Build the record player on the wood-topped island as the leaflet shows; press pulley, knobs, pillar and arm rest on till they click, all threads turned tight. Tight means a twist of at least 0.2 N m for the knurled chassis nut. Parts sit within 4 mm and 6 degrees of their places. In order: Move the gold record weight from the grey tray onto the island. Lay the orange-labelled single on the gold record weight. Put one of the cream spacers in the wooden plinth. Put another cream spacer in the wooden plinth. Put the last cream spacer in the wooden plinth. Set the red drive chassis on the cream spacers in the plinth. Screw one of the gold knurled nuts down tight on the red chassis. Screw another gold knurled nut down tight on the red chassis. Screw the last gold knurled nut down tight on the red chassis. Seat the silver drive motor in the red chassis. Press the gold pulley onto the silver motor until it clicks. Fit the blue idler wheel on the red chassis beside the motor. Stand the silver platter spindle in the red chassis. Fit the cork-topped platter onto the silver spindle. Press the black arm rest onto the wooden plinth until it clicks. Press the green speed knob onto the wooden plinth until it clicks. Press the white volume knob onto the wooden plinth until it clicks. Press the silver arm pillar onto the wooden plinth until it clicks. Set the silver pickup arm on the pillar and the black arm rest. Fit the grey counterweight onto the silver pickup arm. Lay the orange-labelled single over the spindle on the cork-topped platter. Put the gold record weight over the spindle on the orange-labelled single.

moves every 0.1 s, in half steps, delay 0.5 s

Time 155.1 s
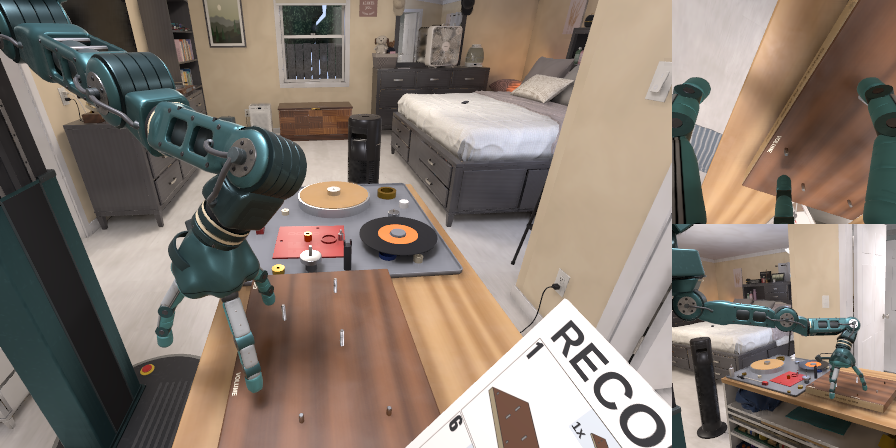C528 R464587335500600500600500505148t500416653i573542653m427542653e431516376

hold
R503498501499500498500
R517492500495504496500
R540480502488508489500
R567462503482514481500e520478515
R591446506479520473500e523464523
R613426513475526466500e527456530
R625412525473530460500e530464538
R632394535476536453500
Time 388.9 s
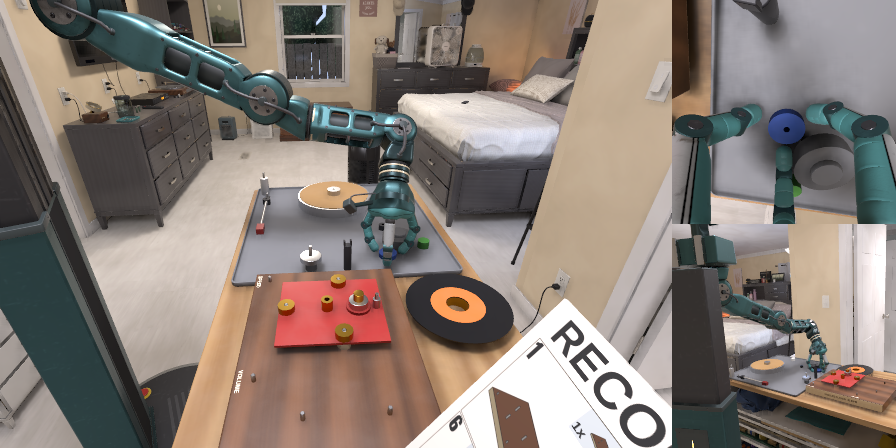C528 R527601408500600500519500598051t500466652i529517652m471517652e467525426

Rt500505500m504498500
Rt500505500i496498500m504498500
Rt500505500i496498500m504498500
Rt500505500i496498500m504498500
Rt500505500i496497500m504498500
Rt500505500i495497500m504498500
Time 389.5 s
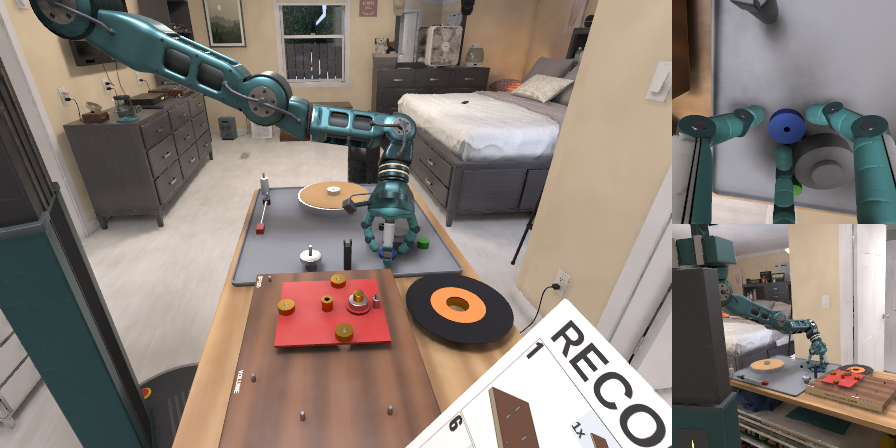C528 R527601408500600500519500598048t500469652i529517652m472516652e467526426

R500500500t500502499i497498499m503498499
Rt500505497i491495496m508495496
Rt500509495i487492493m513492493
Rt500511495i486492493m514492493
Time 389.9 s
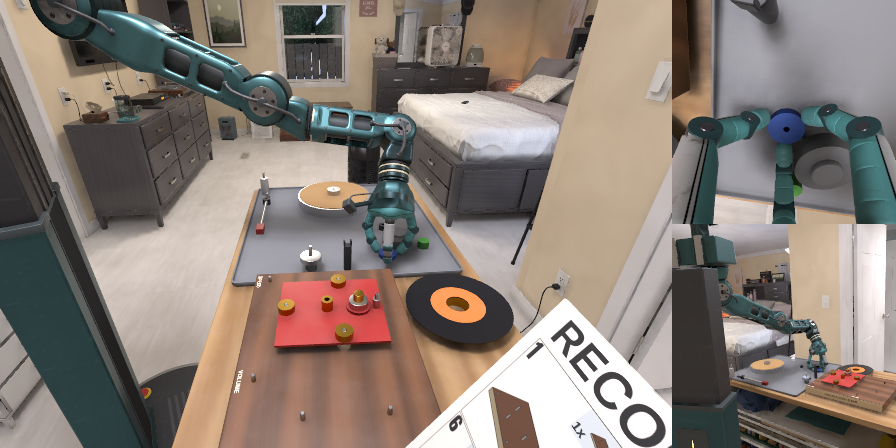C528 R527601408500600500519500598037t500475652i525514653m476514652e467526426

R500496500m513493494
R499472498t500510496i487492494
R499448496
R495434482
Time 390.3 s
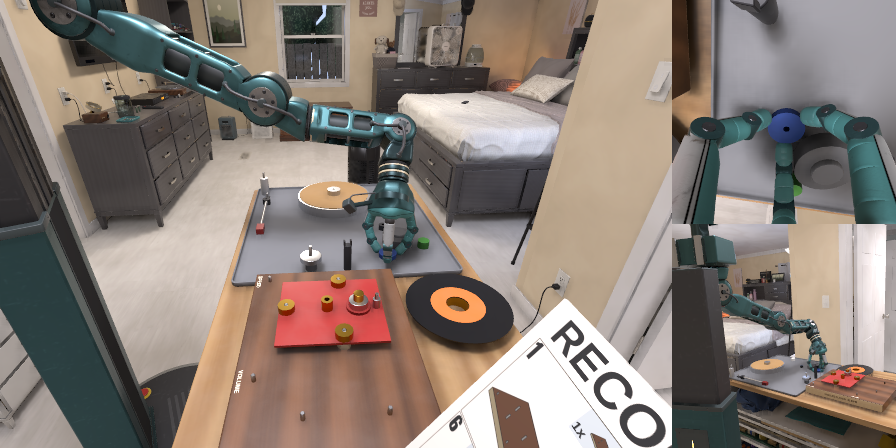C528 R527601408500600500519500598034t500477652i523513652m478513652e467526426

R490434463
R483442432501502502500
R481448407
R476454389501504502500
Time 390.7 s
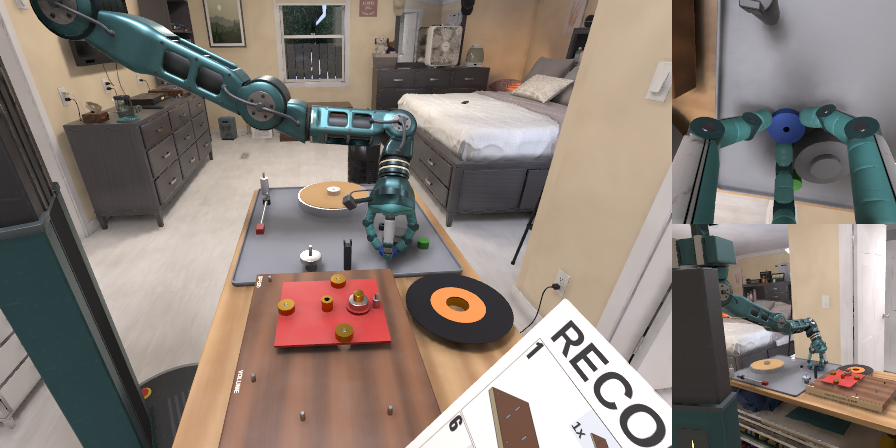C528 R527599408500600500519500598033t500478652i523513652m479512652e466528426

R475456384
R475460380500502500500
R476466381497502499500
R475474391
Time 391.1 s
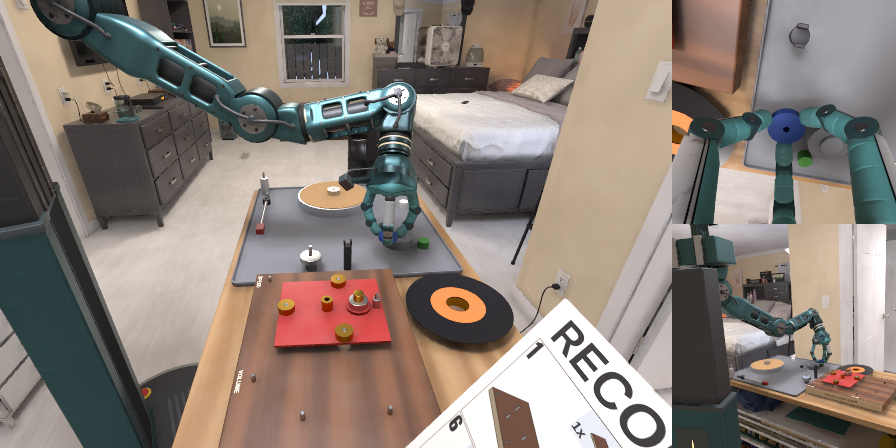C528 R525585398500600500520500598033t500478652i523513652m479512652e463533422

R479482404500502500500
R484496429500502500500
R489506452
R496508476
